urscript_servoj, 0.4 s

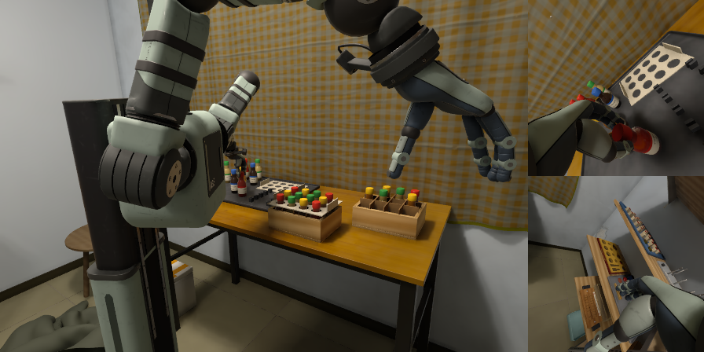R joints 166 -15 -45 110 -47 -25 0, 470 -306 379, 0 0 -100, 100 0 0, 81, tips 13 -10 103, 18 89 104, 3 90 105, -11 90 102. L joints 152 53 -103 105 -46 16 -7, 55 689 111, 1 0 -100, -26 -97 -1, 23, tips 13 -21 105, 20 -58 105, 5 -56 105, -8 -34 55. Torso joints 676. Base. Camera 310 -656 472, -11 96 -27, 99 10 -4
servoj([2.8946, -0.2549, -0.7889, 1.9201, -0.8212, -0.4350, 0.0031]) # right
rq_move(0) # right
set_thumb([0.013, -0.010, 0.103]) # right
set_index([0.018, 0.089, 0.104]) # right
set_middle([0.003, 0.090, 0.105]) # right
set_ring([-0.011, 0.090, 0.102]) # right
servoj([2.6495, 0.9196, -1.7938, 1.8387, -0.8076, 0.2782, -0.1163]) # left
rq_move(182) # left
set_thumb([0.013, -0.021, 0.105]) # left
set_index([0.020, -0.058, 0.105]) # left
set_middle([0.005, -0.056, 0.105]) # left
set_ring([-0.008, -0.034, 0.055]) # left
set_torso([0.676])
set_base([0.000, 0.000, 0.0000])

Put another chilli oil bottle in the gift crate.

servoj([2.8944, -0.2543, -0.7887, 1.9191, -0.8212, -0.4356, 0.0036]) # right
servoj([2.6027, 0.9198, -1.7868, 1.8378, -0.8387, 0.2874, -0.0979]) # left
rq_move(236) # left
set_thumb([0.014, -0.033, 0.101]) # left
set_index([0.019, -0.051, 0.103]) # left
set_middle([0.005, -0.050, 0.103]) # left
set_ring([-0.008, -0.034, 0.052]) # left
set_base([0.000, 0.000, 0.0001])
